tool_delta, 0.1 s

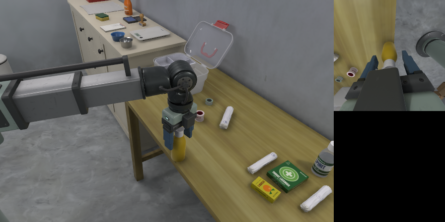R 37 522 539, 0 100 0, -76 0 -66, 70. Camera 608, 0 61 79, 100 0 0

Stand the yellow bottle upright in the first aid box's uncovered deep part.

R500500520500500500495
